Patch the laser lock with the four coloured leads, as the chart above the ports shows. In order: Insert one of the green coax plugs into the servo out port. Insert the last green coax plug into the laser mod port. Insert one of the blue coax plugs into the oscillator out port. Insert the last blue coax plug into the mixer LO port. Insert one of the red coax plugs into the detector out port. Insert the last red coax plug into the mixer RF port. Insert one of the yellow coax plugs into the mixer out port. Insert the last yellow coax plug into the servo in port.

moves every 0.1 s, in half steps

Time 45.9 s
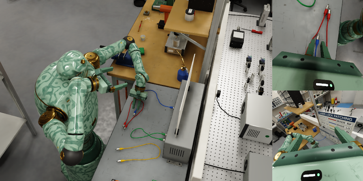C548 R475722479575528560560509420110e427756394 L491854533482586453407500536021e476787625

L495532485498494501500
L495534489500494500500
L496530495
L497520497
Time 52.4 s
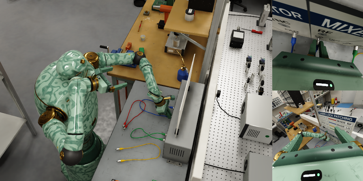C548 R474722480575528560560508420110e427756394 L548849515551585486472500404012e495792591

L523504492498500495500
L525504491498500495500
L525502491
hold
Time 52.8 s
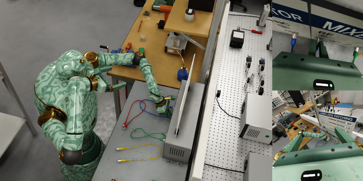C548 R473722480575528560560508420110e427756394 L549850515551585486473500404012e495793590

hold
hold
L505496498498500496500
L492494501500500500500
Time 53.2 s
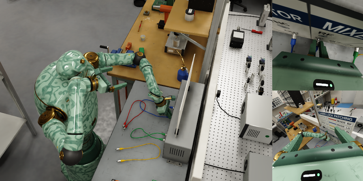C548 R475722479575528560560509420110e427756394 L549850515551585486473500404012e495793590

L482492504e499486512
L469494505
L449496503500500500500
L441506500502500504500
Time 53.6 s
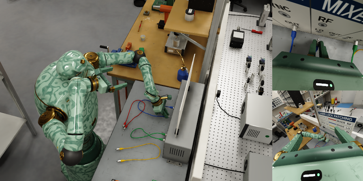C548 R474722479575528560560508420110e427756394 L543849516551585486473500404012e495791593

L446514496502508510500
L453518492506514519500
L458518488509520525500
L461520486509522526500
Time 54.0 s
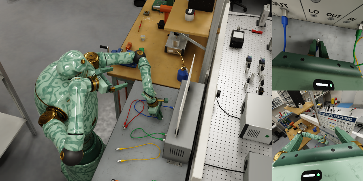C548 R475722479575528560560509420110e427756394 L533853515540591486465501406012e495791593

L468522488509522526500
L474522492510518524500
L482518493508516518500
L487516495506512513500
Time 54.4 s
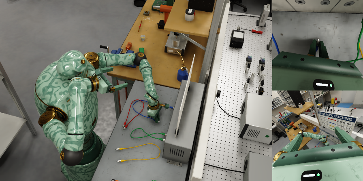C548 R475722479575528560560509420110e427756394 L528858513522597488452500412012e496792588

L490516498503506507500
L495514498502502504515
hold
hold
